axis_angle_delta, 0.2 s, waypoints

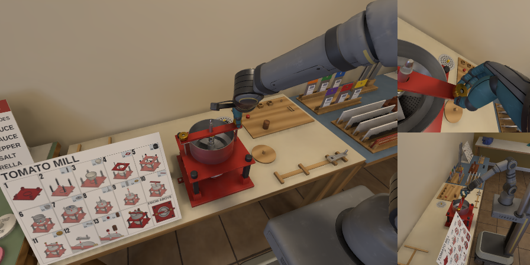R 463 129 1009, 0 0 -100, 89 -45 0, 19, tips 8 23 104, 18 54 105, 3 55 104. Base. Camera 41 370 1409, 71 -18 -68, -30 -95 -6

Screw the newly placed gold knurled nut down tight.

position: 0.1 0.0 0.0; rotation: -0.06 0.03 -1.00 1.6; gripper: 0.4; thumb: 1.3 2.8 -1.1; index: -0.1 -1.8 -0.7; middle: 0.0 -0.7 -0.2
